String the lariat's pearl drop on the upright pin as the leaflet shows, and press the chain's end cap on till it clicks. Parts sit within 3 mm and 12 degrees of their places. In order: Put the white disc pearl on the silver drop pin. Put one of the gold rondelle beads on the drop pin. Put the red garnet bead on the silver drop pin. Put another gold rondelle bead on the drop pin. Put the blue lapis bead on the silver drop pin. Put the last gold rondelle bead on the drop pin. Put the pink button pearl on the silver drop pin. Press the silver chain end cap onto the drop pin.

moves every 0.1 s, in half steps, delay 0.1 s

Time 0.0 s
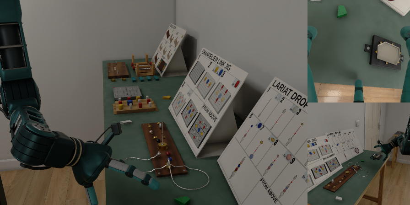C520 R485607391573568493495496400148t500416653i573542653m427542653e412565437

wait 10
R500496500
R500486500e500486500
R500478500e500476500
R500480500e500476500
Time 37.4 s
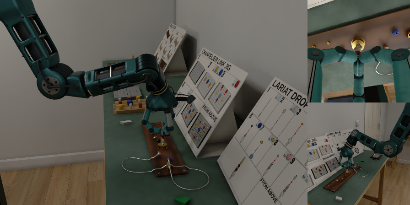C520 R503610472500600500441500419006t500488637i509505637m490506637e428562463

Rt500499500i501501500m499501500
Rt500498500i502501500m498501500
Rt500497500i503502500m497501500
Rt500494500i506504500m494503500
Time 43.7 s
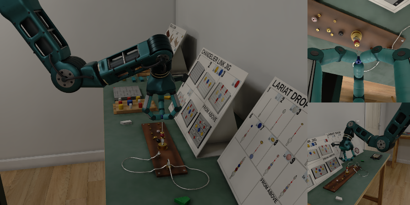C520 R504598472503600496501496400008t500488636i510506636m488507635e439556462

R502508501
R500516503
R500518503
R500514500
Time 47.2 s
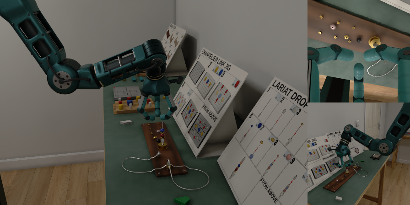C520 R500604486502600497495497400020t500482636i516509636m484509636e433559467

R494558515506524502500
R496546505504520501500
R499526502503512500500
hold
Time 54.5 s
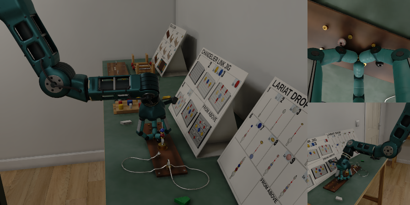C520 R498624492507599510498510401006t500489636i509505636m489506636e428562467

R502468497i496498497m503498498
R505446486499500502500t500502499i497498498m503498499
R509432472496498502500
R513420455
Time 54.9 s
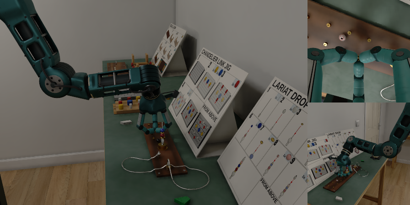C520 R499614489507599508499509400006t500489636i509505637m490506636e429561466

R517418443498500503500t500502498i496498497m503498498
R518428439496500505500t500503498m504498497
R518444441
R514470453496500502500
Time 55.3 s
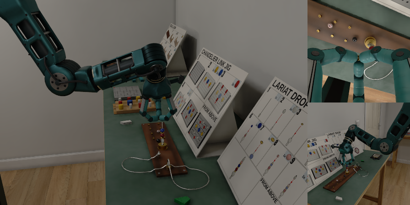C520 R502600478505600507499507400006t500489636i509505637m490506636e434559463

R511492468496500502500t500502498
R505502484t500502499i497498498m503498498
hold
hold
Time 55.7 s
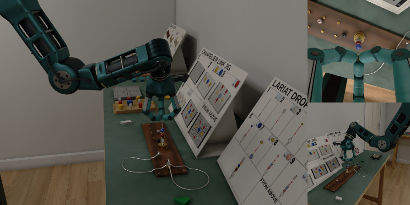C520 R504598472504600505499505400006t500488636i509505637m490506636e438557460

hold
R500508503
R500516503
R500518503
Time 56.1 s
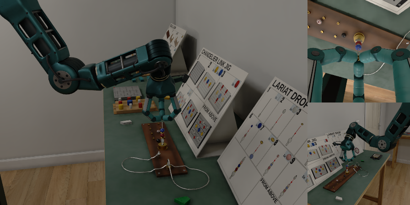C520 R504599472504600505499505400006t500489636i509505637m490506636e438557460

R499514502
R500508500
R500504500
hold
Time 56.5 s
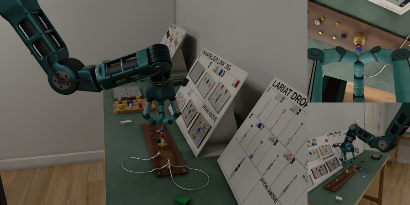C520 R504601473504600505499505400006t500489636i509505637m490506636e437557461

hold
R500510500
R500520500
R500522500
R500518500
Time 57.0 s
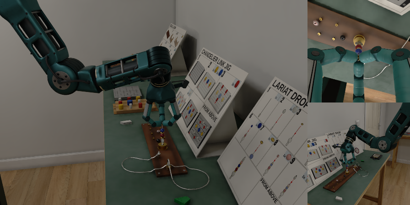C520 R504604473504600505499505400006t500489636i509505637m490506636e437557461

hold
hold
R500500500
hold
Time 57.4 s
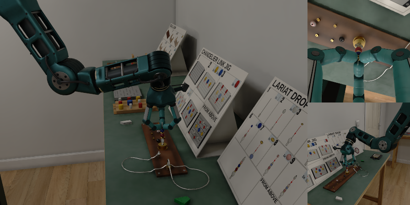C520 R504606473504600505499505400006t500489636i509505637m490506636e437558461

Rt500501499i498499498m502499498
Ri499500500m501500500
Rt500499500i501500500m499500500
Rt500498500i501501500m499501500
Rt500497500i502501500m498501500
